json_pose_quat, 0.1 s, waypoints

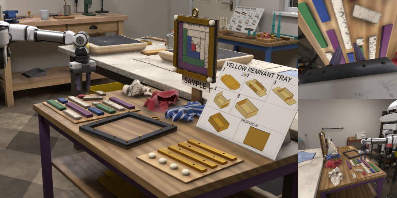R 682 143 99, 0 -1 -100, 100 0 0, 37. Base. Camera -234 -1726 642, 54 79 -28, 83 -57 0
{"arm": {"position": [0.682, 0.143, 0.099], "rotation": [0.004, 0.708, 0.706, -0.003], "gripper": 0.037}, "base": [0.000, 0.000, 0.000]}

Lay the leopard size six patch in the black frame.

{"arm": {"position": [0.683, 0.145, 0.095], "rotation": [0.004, 0.709, 0.706, 0.000]}}
